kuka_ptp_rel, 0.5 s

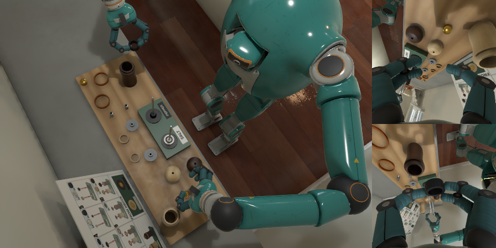R joints 111 84 -100 109 133 -61 -139, 426 -198 193, -8 49 -87, -98 10 14, 27, tips 0 -23 129, 12 24 131, -12 19 129. L joints 72 76 -56 89 -65 74 51, 510 266 140, 3 -50 -87, 91 38 -19, 43, tips 0 31 130, 12 -29 131, -12 -29 130. Torso joints 467. Base. Camera 647 326 1010, -25 -24 -94, -84 54 9

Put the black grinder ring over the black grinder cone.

R: PTP_REL {A1 5.93, A2 -14.05, A3 2.32, A4 -2.44, A5 2.02, A6 1.68, A7 8.36}
R: GRIP(12.0)
R: SET_thumb({thumb_x 0.0, thumb_y 0.1, thumb_z 1.0})
R: SET_index({index_x 0.0, index_y -1.2, index_z -0.9})
R: SET_middle({middle_x 0.0, middle_y -1.2, middle_z 0.2})
L: PTP_REL {A1 3.97, A2 -2.79, A3 0.40, A4 -13.36, A5 2.22, A6 9.34, A7 -8.81}
L: GRIP(42.8)
